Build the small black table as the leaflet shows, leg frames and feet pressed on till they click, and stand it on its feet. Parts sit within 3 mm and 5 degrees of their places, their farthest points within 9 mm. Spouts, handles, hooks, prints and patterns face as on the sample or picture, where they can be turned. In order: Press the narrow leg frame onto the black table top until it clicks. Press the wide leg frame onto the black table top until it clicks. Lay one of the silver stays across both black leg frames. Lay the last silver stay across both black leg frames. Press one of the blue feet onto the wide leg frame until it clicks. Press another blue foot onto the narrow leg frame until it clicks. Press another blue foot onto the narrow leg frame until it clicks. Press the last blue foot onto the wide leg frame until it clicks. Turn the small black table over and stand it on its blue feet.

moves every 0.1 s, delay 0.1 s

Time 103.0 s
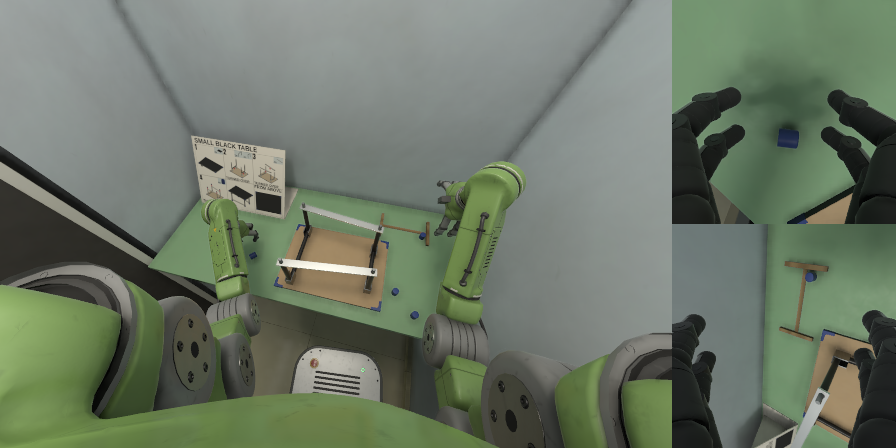C556 R580630350513587548490550414126t519426647i518574647m482574647r482426647e551623263 L407691359487598517579500561071t519544646i518456646m482456646r482543646e437636278

B519557501
B519557501
B518554501
B516549500
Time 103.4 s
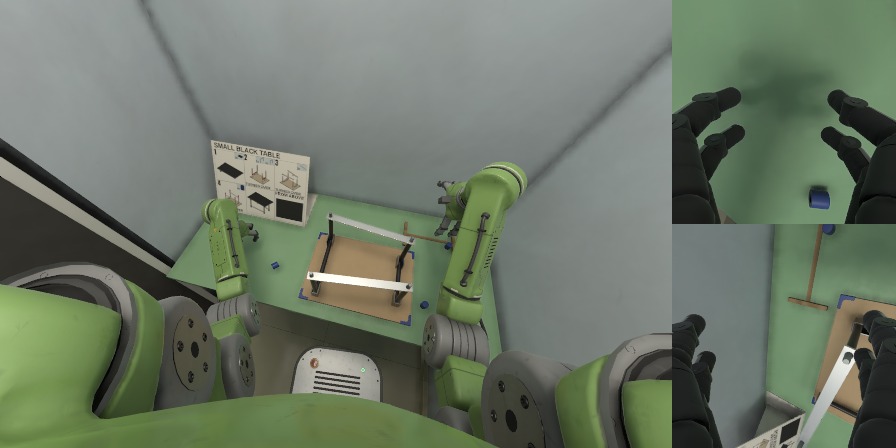C556 R581630349514587548491549413126t519426647i518574647m482574647r482426647e555623262 L409692358488598516579500561071t519544646i518456646m482456646r482543646e441636276

B514542500
B510532500
B507522501
hold
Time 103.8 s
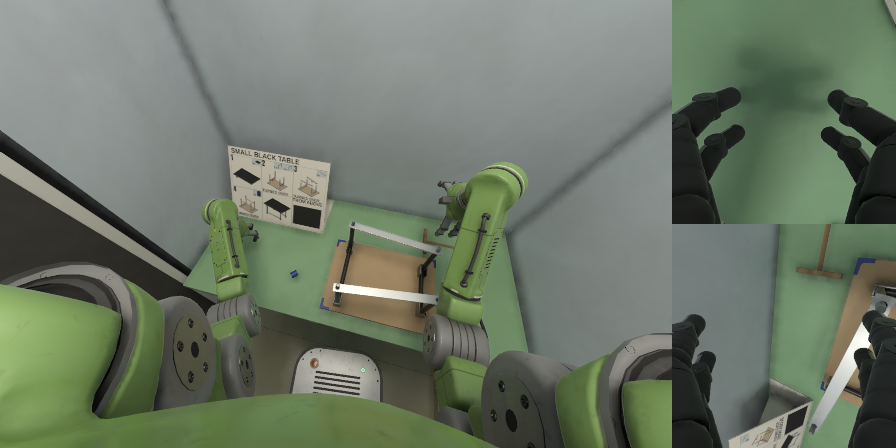C556 R582629349514587548491549413126t519426647i518574647m482574647r482426647e559623260 L410692358488598516579499561071t519544646i518456646m482456646r482543646e445636274

hold
hold
hold
hold
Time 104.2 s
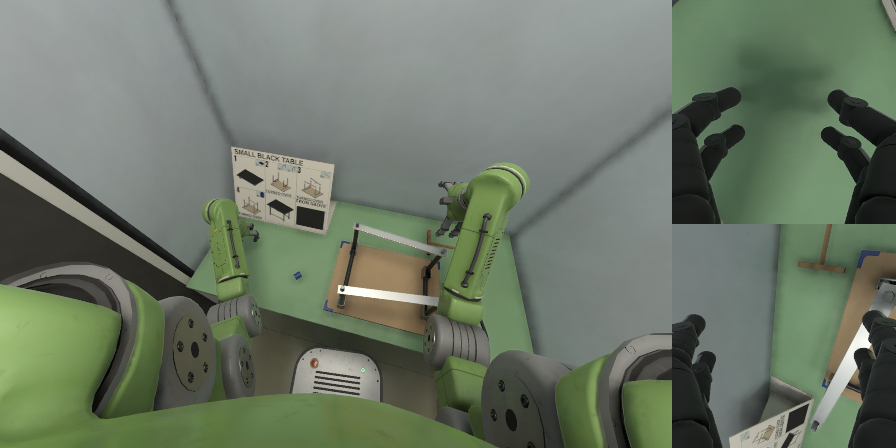C556 R581630349513587548491549414126t519426647i518574647m482574647r482426647e557623260 L410691358487598517579500561071t519544646i518456646m482456646r482543646e443636275

hold
hold
hold
hold
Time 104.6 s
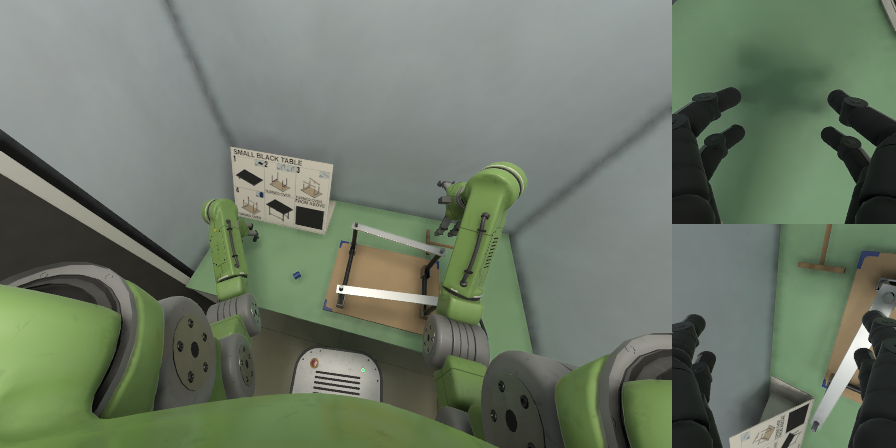C556 R581630350514587548491549414126t519426647i518574647m482574647r482426647e557623261 L409692358488598516579500561071t519544646i518456646m482456646r482543646e443636275

hold
hold
R496501498t500505500i500495500m500495500r500505500 L502496503502500500500t500495500i500505500m500505500r500495500
R489502498499499500500t500511500i500490500m500489500r500510500 L503491508505501501500t500489500i500511500m500511500r500489500
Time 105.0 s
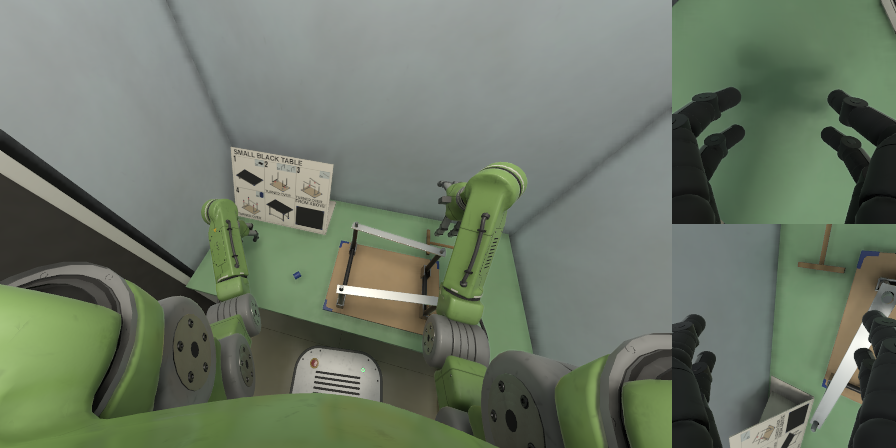C556 R581630350513587548491549414126t519426647i518574647m482574647r482426647e557623261 L409691358488598517579500561071t519544646i518456646m482456646r482543646e443636276

R480504496497497500500t500512500i500489500m500489500r500511500 L505484514510501501500t500488500i500512500m500512500r500488500
R472506494496495499500t500510500i500490500m500489500r500511500 L509478519515502501500t500497500i500503500m500503500r500497500
R465508493496494499500t500506500i500490500m500489500r500511500 L511474521517502502500t500492498i500513498m500513498r500487498
R461511492496494500500t500505500i500490500m500489500r500511500 L511474521517502502500t500498500i500502500m500502500r500498500
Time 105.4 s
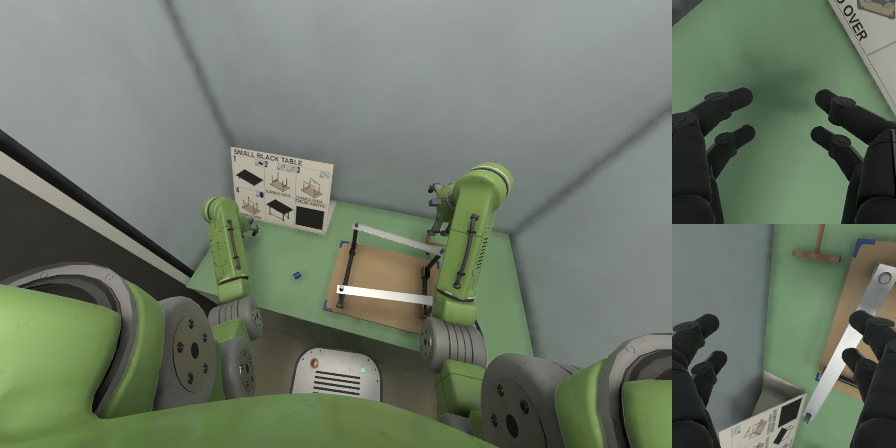C556 R573631348512588545494546412106t519440647i518561647m482561647r482439647e555623259 L411685364487595530580492559051t519533647i518466647m482466646r482533646e444636273

R459512492495494500500t500505500i500490500m500489500r500511500 L508480516513501501500t500496500i500504500m500504500r500497500
R458513493495494500500t500506500i500490500m500489500r500511500 L504488510508501501500t500489498i500515497m500515497r500485497
R459513493495494500500t500507500i500489500m500489500r500511500 L501494505t500499501i500500501m500501501r500500501
R459514493495494500500t500508500i500489500m500489500r500511500 Lt500502501i500497501
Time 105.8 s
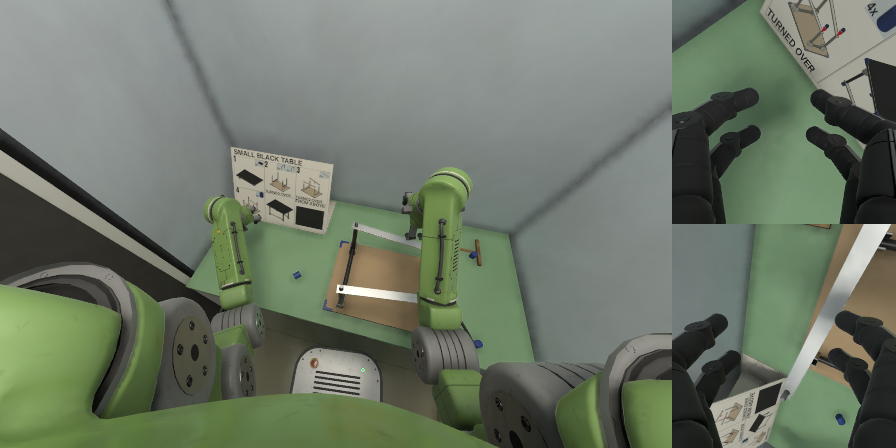C556 R555637346509591540503540409087t519446647i518549647m482548647r482452647e550623257 L415677372486587547582483556037t519527646i518474646m482473646r482526646e446637271

R459514492495493500500t500508500i500489500m500488500r500511500
R460515492495493500500t500509500i500488500m500488500r500512500
R461515492495494500500t500509500i500488500m500494500r500511500 L501499499i500499500r500501500
R461516493495494500500t500510500i500494500m500494500r500506500
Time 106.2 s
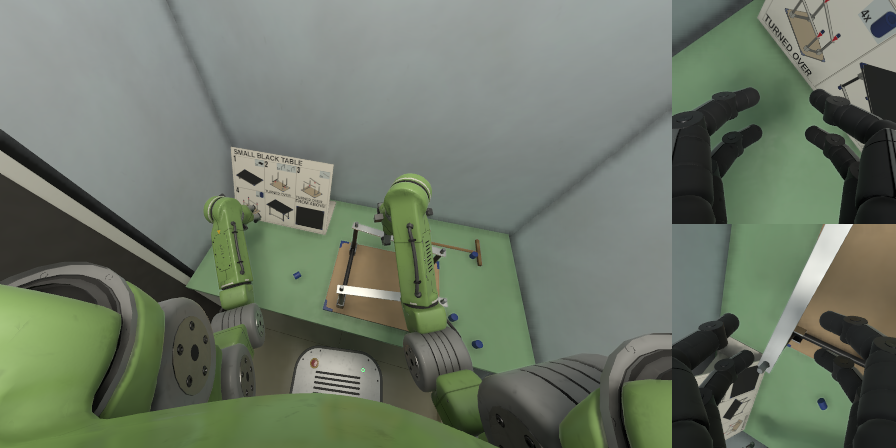C556 R538643342507594534512533406064t519457647i518536647m482534647r482465647e547623256 L415676373486587548582483555041t519529647i518471647m482472647r482529647e446637270

R461517493495493500500t500512500i500495500r500504500
R461517493495493500500t500502499i500495499m500495499r500505499
R461517493495494500500t500506498i500488497m500488497r500511497
R461519492495494500500t500504500i500499500m500499500r500500499
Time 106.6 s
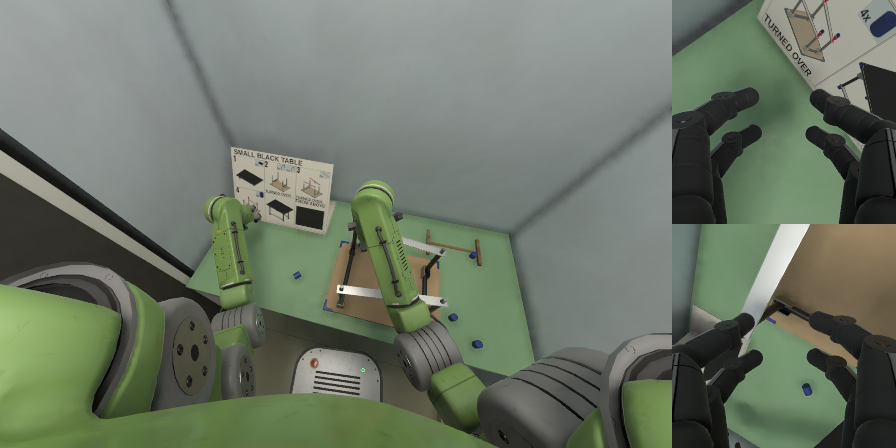C556 R521651340505596528521526406044t519468647i518528647m482528647r482473647e543623257 L415676373486587548582483555041t519529647i518471647m482472647r482529647e446637271

R462520492495494500500t500506500i500495499m500495499r500505499
R462519493495493500500t500502501i500505501m500505501r500495501
R463520493495493500500r500496501
R463521493495494501500
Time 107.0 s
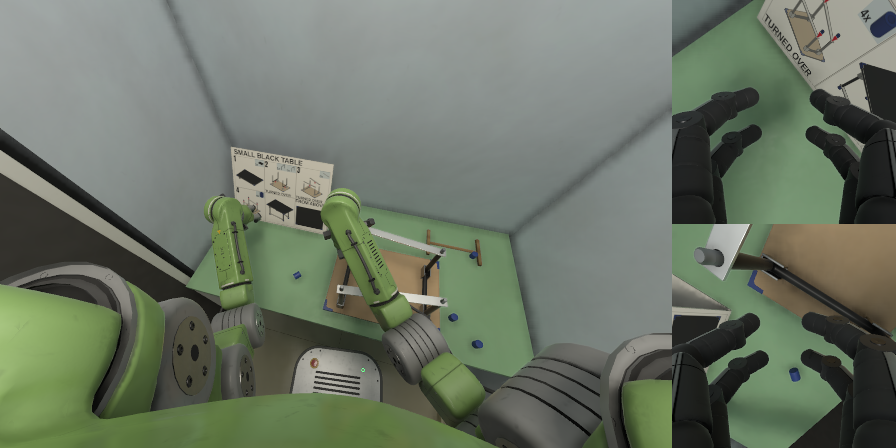C556 R504659337504598520530518406034t519473646i518523646m482523646r482477646e537623261 L415676373486587548582483555041t519529647i518471647m482472647r482529647e446637271

R464523493495494501500
R465524493495494500500
R466525494496493500500
R467526494496493500500
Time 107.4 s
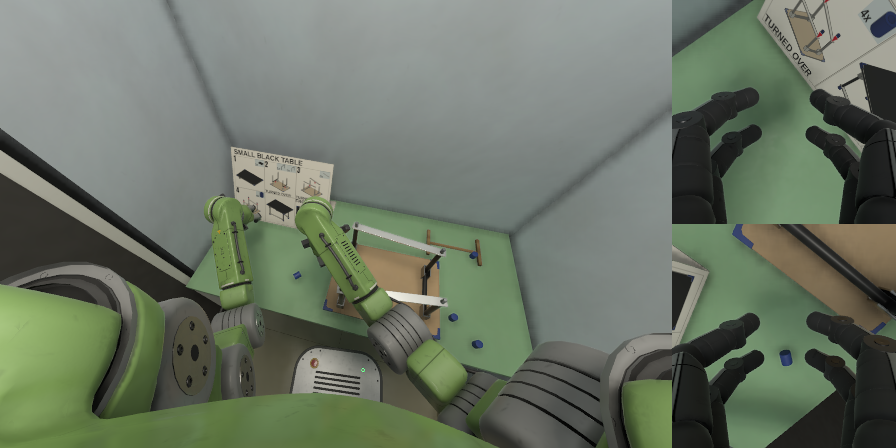C556 R488669334503599513538510408038t519473647i518527647m482527646r482473646e530623265 L415676373486587548582483555041t519529647i518471647m482472647r482529647e446637270

R470528494495494500500
R472530494495494501500
R477530496496494501500
R482527497497495500500
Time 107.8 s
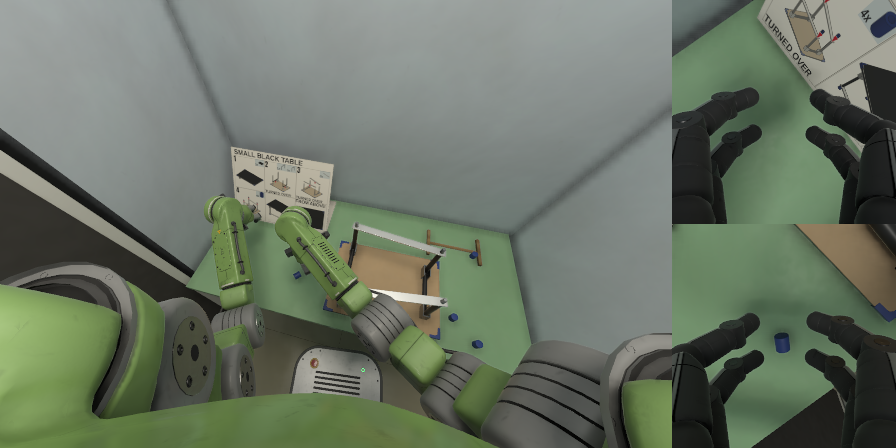C556 R475682332503600506547503412038t519473647i518527647m482527646r482473646e523622270 L415676373486587548582483555041t519529647i518471647m482472647r482529647e446637270

R488519497498497500500
R494512497499498501500
R499505498
R501501499
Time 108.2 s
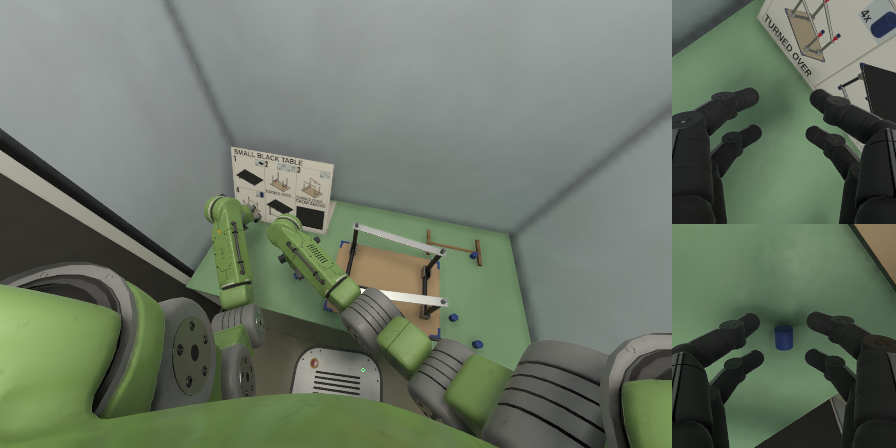C556 R469691331504600502551500414038t519473647i518527647m482527646r482473646e518622272 L415677373486587548582483555041t519529647i518471647m482472647r482529647e447637270

hold
hold
hold
hold
R501504500t500501500i500499500m500499500r500501500
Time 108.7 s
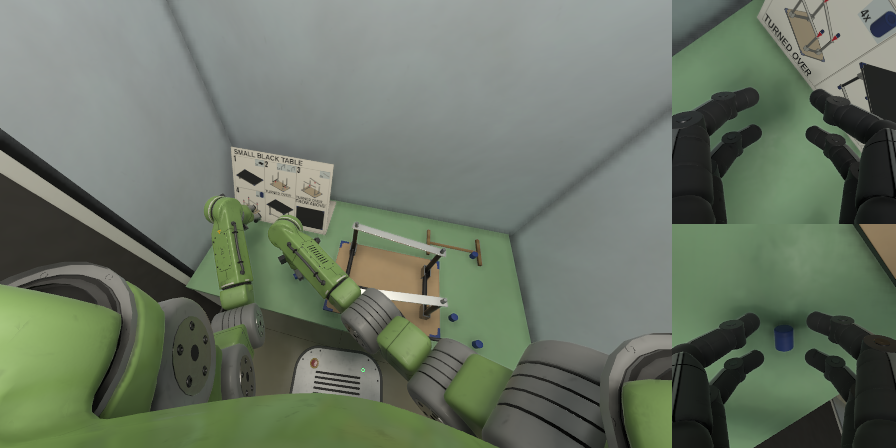C556 R468691331503600502552500414038t519473647i518527647m482527646r482473646e518623272 L415676373486587548582483555041t519529647i518471647m482472647r482529647e446637270

R500510500500499500500t500509498i500488497m500488497r500512497
R500516499t500502500i500498500m500498500r500502500
R500520499500499500500t500507498i500490498m500490498r500510498
R501519499t500498501i500503502m500503502r500497502
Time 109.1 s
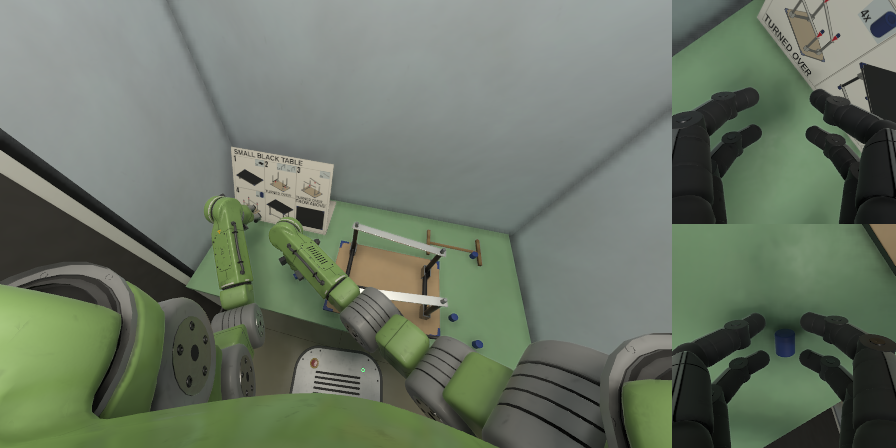C556 R468695331503600502552500415027t519478646i518521645m482521645r482479645e518623273 L415676373486587548582483555041t519529647i518471647m482472647r482529647e446637270

R501515499i500503501m500503501r500497501
R501510499
R501505499
R501501499
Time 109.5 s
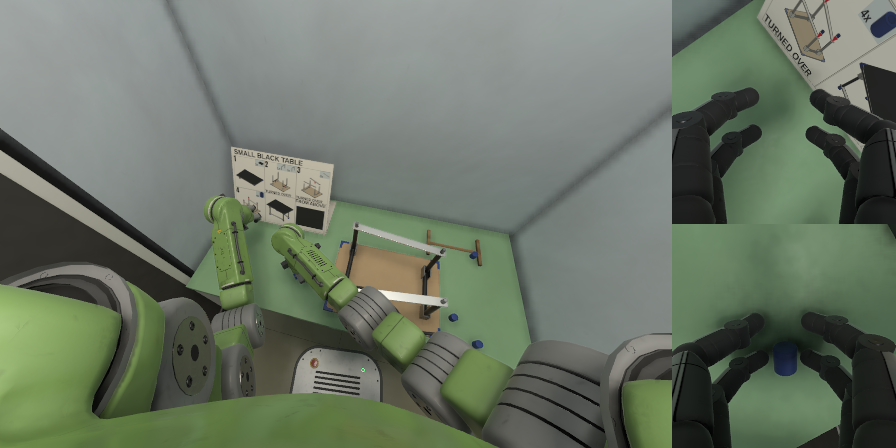C556 R468702331503600501553499415031t519476647i518523647m482523646r482477646e517624274 L415677373486587548582483555041t519529647i518471647m482472647r482529647e446637270

hold
hold
R500499499m500490500r500510500
Rm500484495r500516495
Rm500484494r500516494
